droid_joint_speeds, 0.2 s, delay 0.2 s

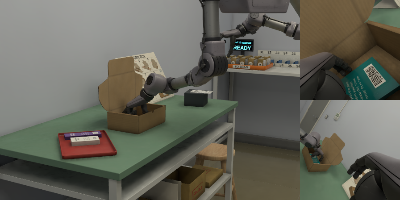R joints -19 45 138 74 -55 -34, 358 -200 1168, 18 33 -93, 44 82 38, 74, tips 15 2 124, 25 91 126, 5 91 125, -11 40 66, -27 38 60. L joints -12 -1 83 -24 -39 37, 390 301 869, 0 0 -100, -92 -40 0, 92, tips 15 7 124, 25 -100 125, 5 -100 125, -11 -41 64, -27 -39 57. Torso joints 689. Base. Camera -1195 1422 1379, 78 -59 -21, -60 -80 0

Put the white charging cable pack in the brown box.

[0.00, 0.00, 0.00, 0.00, 0.00, 0.00, 0.23, 0.000, 0.000, 0.000, 0.000, 0.000, 0.000, 0.000, 0.000, 0.000, 0.000, 0.000, 0.000, 0.000, 0.000, 0.000, -0.07, -0.01, 0.30, 0.10, -0.21, -0.14, 0.04, 0.000, 0.000, 0.000, 0.000, 0.000, 0.000, 0.000, 0.000, 0.000, 0.000, 0.000, 0.000, 0.000, 0.000, 0.000, 0.001, 0.000, 0.000, 0.00]
